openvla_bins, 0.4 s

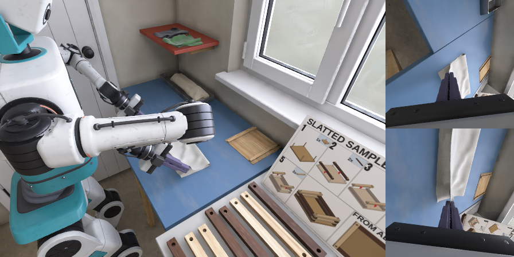R -30 152 836, 71 44 55, 62 -77 -18, 2. L -178 -2 1023, 68 61 40, 72 -67 -20, 2. Base. Camera 1452, -1 -77 -63

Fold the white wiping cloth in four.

122 138 132 132 132 123 0 122 139 132 131 132 125 0 128 128 128
